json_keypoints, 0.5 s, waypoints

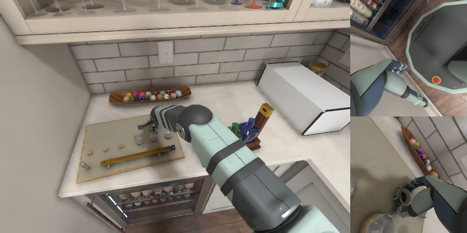R 685 -63 940, 0 0 -100, 100 3 0, 55, tips 12 6 104, 20 73 106, 5 74 105, -9 34 55. L 27 189 480, -61 0 -79, -79 0 61, 81, tips 13 10 103, 18 -89 104, 3 -89 105, -11 -90 102. Base. Head -15 45. Camera 132 -21 1562, 68 -19 -71, -26 -96 0
{"right": {"points": [684.6, -63.0, 1060.4, 647.1, -63.8, 940.3, 722.5, -61.6, 940.4], "thumb": [12.5, 5.5, 104.3], "index": [20.1, 73.4, 105.5], "middle": [5.1, 73.6, 105.0], "ring": [-8.5, 33.8, 55.1]}, "left": {"points": [99.9, 189.4, 575.7, -12.9, 189.4, 510.9, 67.0, 189.5, 449.8], "thumb": [12.6, 10.3, 103.3], "index": [17.7, -89.0, 104.3], "middle": [3.4, -89.5, 105.3], "ring": [-10.5, -90.1, 102.1]}, "base": [0.0, 0.0, 0.000], "head": [-0.267, 0.785]}

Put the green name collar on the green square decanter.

{"right": {"points": [685.2, -62.9, 1060.6, 655.7, -63.8, 940.7, 714.0, -61.7, 940.5], "thumb": [12.6, 14.4, 104.4], "index": [20.1, 64.9, 105.5], "middle": [5.1, 64.1, 105.0], "ring": [-8.5, 33.5, 54.7]}, "left": {"points": [99.8, 189.0, 576.1, -13.0, 189.0, 511.3, 66.9, 189.1, 450.2]}, "base": [-0.1, 0.0, 0.000]}
